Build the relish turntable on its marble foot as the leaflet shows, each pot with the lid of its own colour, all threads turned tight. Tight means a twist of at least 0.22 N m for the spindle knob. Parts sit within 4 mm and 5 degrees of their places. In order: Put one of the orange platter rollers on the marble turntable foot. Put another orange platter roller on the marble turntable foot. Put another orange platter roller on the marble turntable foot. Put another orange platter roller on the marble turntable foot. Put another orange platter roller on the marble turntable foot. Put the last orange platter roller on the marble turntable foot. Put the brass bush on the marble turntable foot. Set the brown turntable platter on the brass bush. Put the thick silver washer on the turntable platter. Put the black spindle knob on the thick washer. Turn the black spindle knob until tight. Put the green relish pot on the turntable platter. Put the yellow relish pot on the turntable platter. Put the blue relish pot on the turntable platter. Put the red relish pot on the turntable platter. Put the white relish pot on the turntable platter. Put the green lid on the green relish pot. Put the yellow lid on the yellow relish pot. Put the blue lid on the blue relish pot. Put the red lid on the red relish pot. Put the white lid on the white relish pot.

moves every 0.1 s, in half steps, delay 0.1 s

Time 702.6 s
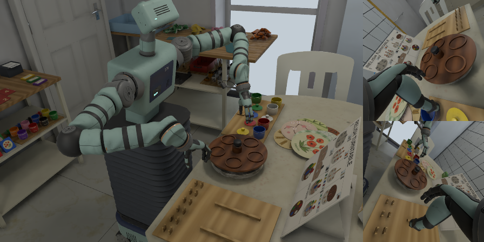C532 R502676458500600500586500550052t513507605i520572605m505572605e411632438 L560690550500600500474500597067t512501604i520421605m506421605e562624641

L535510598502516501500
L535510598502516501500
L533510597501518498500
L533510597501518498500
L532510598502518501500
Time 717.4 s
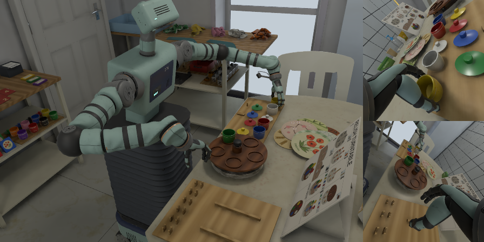C532 R502676458500600500586500550052t513507605i520572605m505572605e411632438 L616714621500600500474500597068t512501605i520421605m506421605e544655663

hold
Lt500496500i500505500m500505500
Lt500496500i500505500m500505500
Lt500496500i500505500m500505500
Lt500496500i500505500m500505500
Lt500496500i500505500m500505500
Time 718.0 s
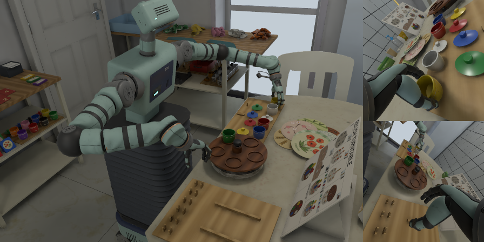C532 R502676458500600500586500550052t513507605i520572605m505572605e411632438 L616714621500600500474500596054t512495605i520429605m506429606e544655663

Lt500501500i500505500m500505500
Lt500498500i499501500m500501499
Lt501491500i499502500m500503499
Lt501485499i499504500m499504499
Lt501485499i500506500m499506499
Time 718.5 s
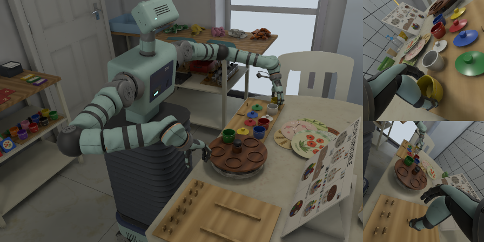C532 R502676458500600500586500550052t513507605i520572605m505572605e411632438 L616714621500600500474500596050t513494605i520432605m506432605e544655663

L497486500t500485499i500508499m500507499
L497466500m500508499
L497446498
L493430490
L483432470500504500500
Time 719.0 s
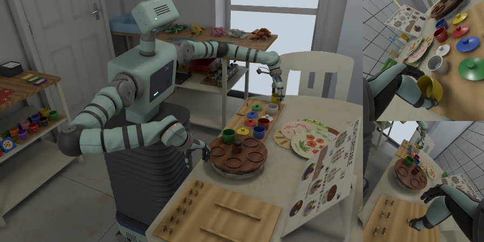C532 R502676458500600500586500550052t513507605i520572605m505572605e411632438 L616706620500600500474500597048t513493605i521433605m505432605e544651665

L465448442499508502500
L455464420499510502500
L449478408500510500500
L446488405500510500500
L446492405499510502500e517504480
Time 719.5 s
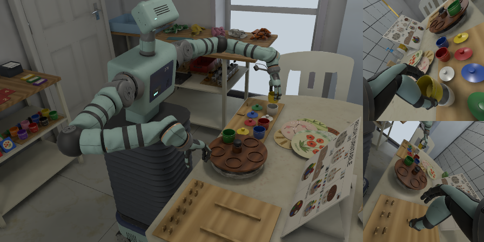C532 R502676458500600500586500550052t513507605i520572605m505572605e411632438 L605695601500600501481499598048t512493605i521433605m505432605e544644666

L447492404497512500500e522508474
L447490404497512500500
L447492404500510500500
L447492404500510500500
L446490405497512500500
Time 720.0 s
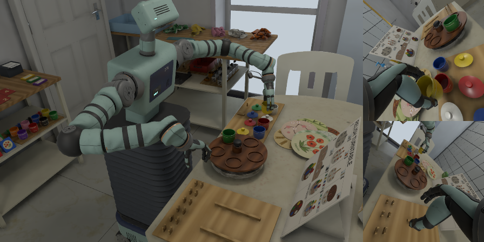C532 R502676458500600500586500550052t513507605i520572605m505572605e411632438 L591694574500600501491499600048t512493605i521433605m505432605e550647659

L446490405497512500500
L447490406498510499500
L447490406500510500500
L447492406499510502500
L447492406498510499500
